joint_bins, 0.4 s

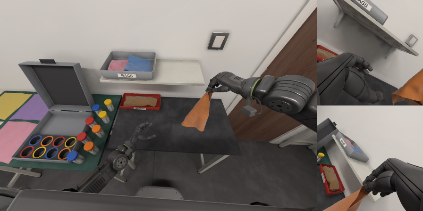R joints 45 76 -39 136 64 -39 26, 461 -170 403, 37 31 -88, 68 55 48, 0, tips 11 37 105, 19 42 106, 1 41 107, -10 38 102, -23 40 92. L joints -17 29 -29 113 53 6 38, 403 53 170, 36 -92 -18, -93 -33 -17, 49, tips 13 -8 105, 18 -70 105, 3 -70 105, -11 -71 102, -23 -73 92. Torso joints 845. Base. Camera 128 3 710, 63 4 -78, 6 -100 0

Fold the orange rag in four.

160 95 124 121 117 52 160 0 128 128 128 128 128 128 128 128 128 128 128 128 128 128 128 128 128 128 128 128 128 128 156 128 128 128 128 128 128 128 128 128 128 128 128 128 128 128 128 128 128 128
